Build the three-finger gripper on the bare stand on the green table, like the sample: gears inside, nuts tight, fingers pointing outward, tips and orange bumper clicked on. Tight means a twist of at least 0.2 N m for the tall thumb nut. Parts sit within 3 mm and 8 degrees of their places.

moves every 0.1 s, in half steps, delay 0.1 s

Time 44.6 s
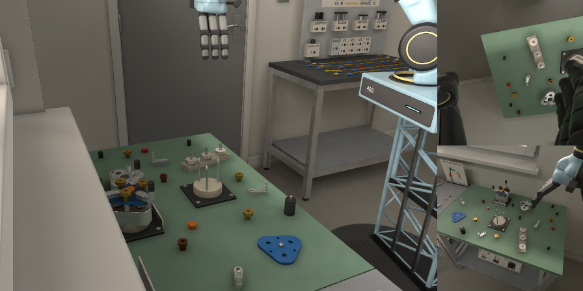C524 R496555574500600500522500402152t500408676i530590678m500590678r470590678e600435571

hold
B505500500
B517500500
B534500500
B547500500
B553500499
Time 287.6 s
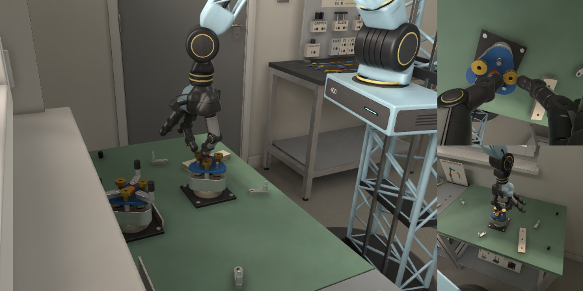C524 R492608496498600502430497572020t500477676i530623659m500520678r470616664e560445500

Rt500504500m500495500
Rm500495500
Rt500504500m500495500
Rt500504501m500494500
R500500500t500504500
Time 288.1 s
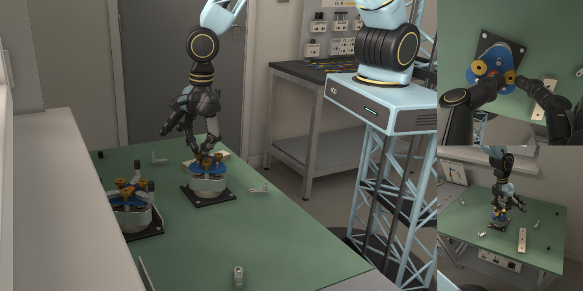C524 R491608496498600502430497572012t500481676i530622660m500517679r470621660e560445500

Rt500505500m500493499
Rt500505500m500492499
Rt500505500m500492499
Rt500505500m500492499
Rt500505498m500488495
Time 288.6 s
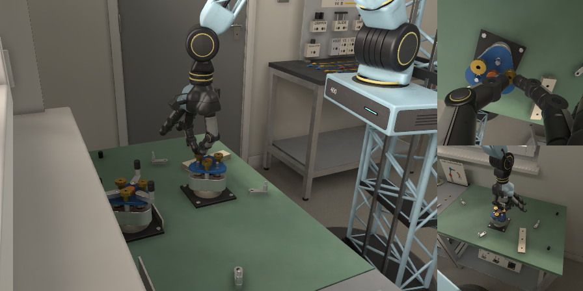C524 R491608496497600502430497572003t500488676i530622660m500514680r470621660e561445500

Rt500515493i500499500m500472486r500500499
Rt500524487i500496503m500460476r500496503
Rt500527484i500493506m500455471r500493505
Ri500494504r500494504
Ri500495503r500497502
Ri500496503r500499500
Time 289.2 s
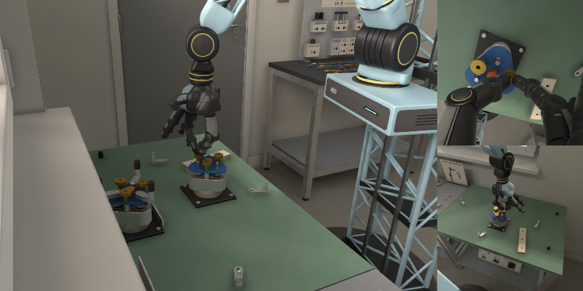C524 R491608496497600502431497572001t500488676i530613667m500513680r470609669e561445500

Ri500492505
hold
R501504498499500497500i500497502r500504497
R501508498499504497500i500497501
R501514498498510499500
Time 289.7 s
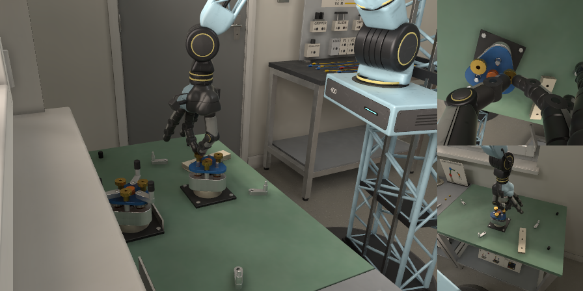C524 R491608496497600502431497572001t500488676i530604672m500513680r470603674e561445500

R502514497500512500500
R502516497500512500500i500496502
R502516497499510497500i500495503
R498500499500498500500
R500500500500496500500
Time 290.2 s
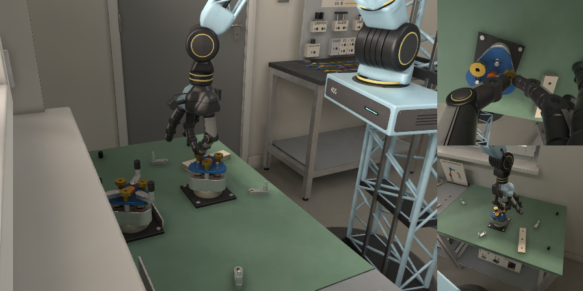C524 R491608496497600503436496577001t500488676i530599675m500513679r470602674e561445498

hold
hold
hold
R501502498t500527485i500501499r500503498
R501504498497500498500t500520489i500507496m500465479
R501502498t500504496i500519489m500486492r500512492
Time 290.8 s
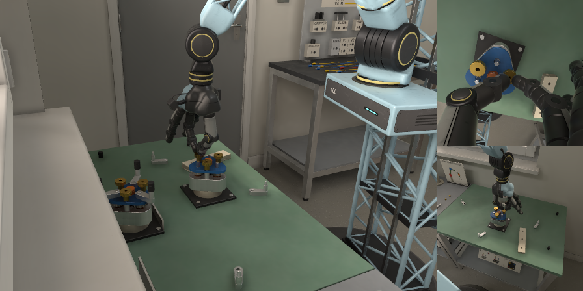C524 R491608496497600503435496576001t500488676i530597676m500513680r470602674e561445499

R502500497t500492500i500522486m500504498r500519486
R502494497t500490500i500519486m500508499r500519487
R502490497t500488501m500509499r500513490
R502492501t500494501i500505496m500506500r500507495
Ri500505496m500502500r500507494
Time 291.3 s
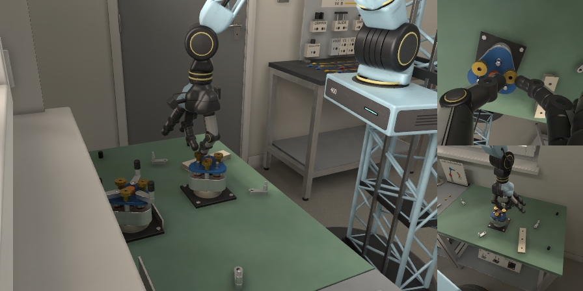C524 R491607495498600502435497576016t500480676i530620661m500519678r470618663e561445500

Ri500504496
R500500500
R500498500i500503497
R500492500i500505496
R500488500
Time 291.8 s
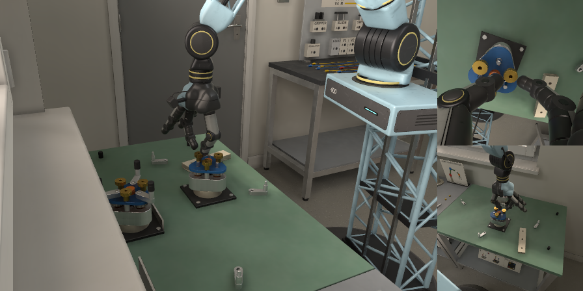C524 R491606495498600501435498576020t500477676i530621660m500521678r470624657e562444500

R500490500i500503497
hold
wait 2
Rt500497501m500503502
Rt500480506m500519506
Rt500460507m500543506
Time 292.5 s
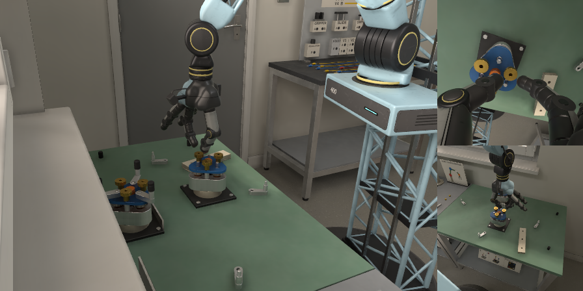C524 R491605495498600501435498576021t500477676i530625656m500521678r470625657e563444500

Rt500442501m500554500
Rt500449495m500551494
Rt500466493
Rt500481495
Rt500489496
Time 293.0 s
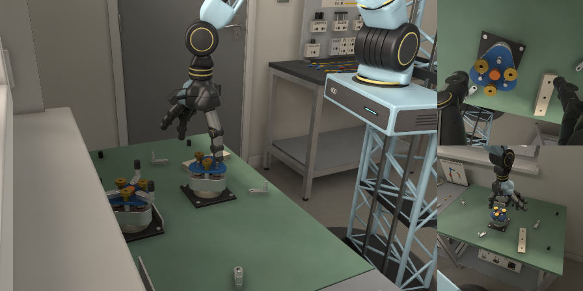C524 R491605495498600501435498576146t500417679i530625656m500586680r470625657e563444500

hold
R499500502t500502499m500497500
R497498505500502500500t500506500m500493500
R495498508500504500500t500510500m500490500
R492496512500504500500t500510500m500490500
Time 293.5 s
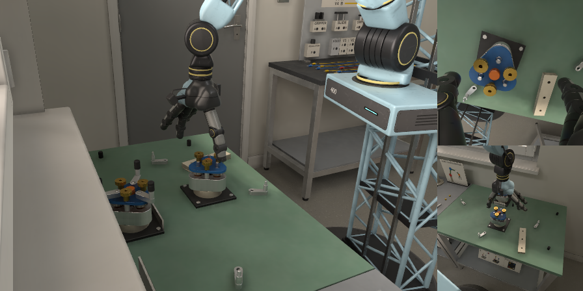C524 R491605496498600501435498576152t500411676i530625656m500586678r470625657e563444501

R490496515500506500500t500510499m500490499
R486494517500506500500t500508500m500490500
R485494519500508500500t500507500m500489500
R483494522503508499500t500506500m500489500
R481494526502510501500t500507499m500489500
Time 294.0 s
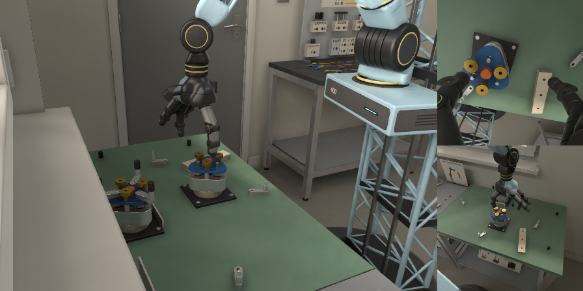C524 R488603500498600501439498579122t500424677i530625656m500570678r470625657e562444502

R480496527500510500500t500507499m500489500
R479496532500512500500t500508499m500489500
R475498534500512500500t500508500m500488500
R474500533500512500500t500509500m500488497
R474500533502512501500t500509500m500488492
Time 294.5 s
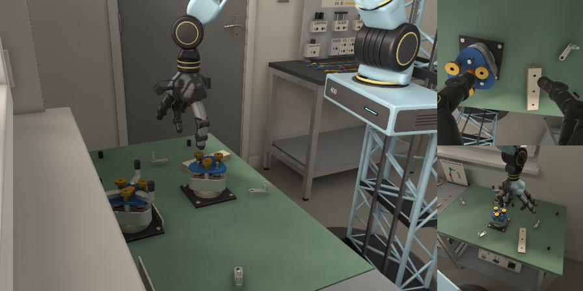C524 R483602507499600502447497585095t500435676i530625656m500553678r470625657e559445503

R477502532502514501500t500510500m500489487
R478504531500512500500t500509500m500490485
R478510531500512500500t500509500m500490490
R479514529500510500500t500510495m500490495
R483518527502510501500t500511490m500490498
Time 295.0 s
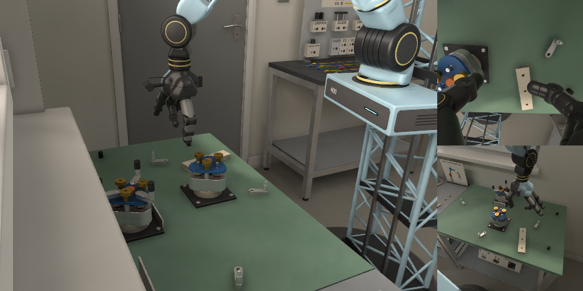C524 R476603515499600503457497590064t500447676i530625656m500534661r470625657e554448505

R481524526502510501500t500511486m500494500
R482528524500510500500t500510486m500496500
R483528522500508500500t500510490
R484528525500508500500t500508495
R483528522501508503500t500507499
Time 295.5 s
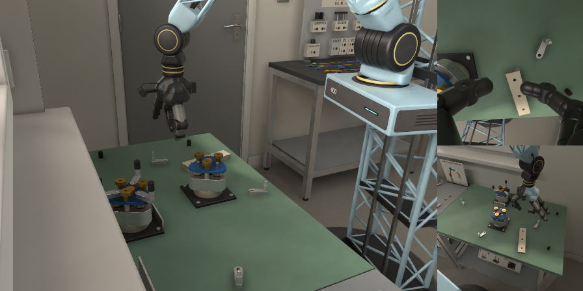C524 R472610522500600503465497594036t500465659i530625656m500524660r470625657e547453506

R482530524501510503500t500506501
R482530524500510500500t500505501
R484530525500508500500
R482530524500508500500
R485528523502510501500
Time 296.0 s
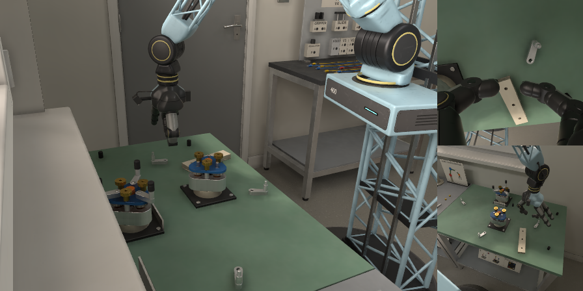C524 R467618528500600504473496596028t500473658i530625656m500524660r470625657e539459507

R483528522502510501500
R483528522499508502500
R484530525499508502500
R485530523500508500500
R485528519502508501500
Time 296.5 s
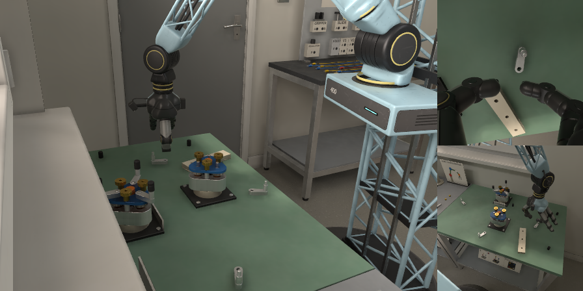C524 R463625534499600504481496598027t500474658i530625656m500524660r470625657e532466510

R486526517502506501500
R490526515500506500500
R492524509
R496522507
R499518504501502503500
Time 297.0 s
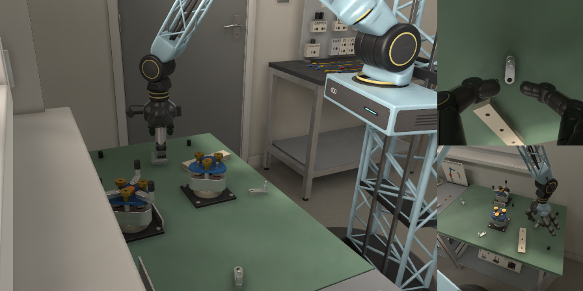C524 R459632538500600504486496599027t500474658i530625656m500524660r470625657e527472511

R498516503
R499512502
R499508502500500500500
R500504500
hold
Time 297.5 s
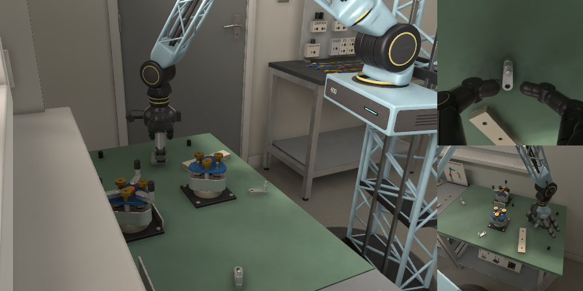C524 R459636539499600504487496599027t500474658i530625656m500524660r470625657e525475512

hold
hold
R500502500
R499508497500502500500
R499512497
R501512496500502500500
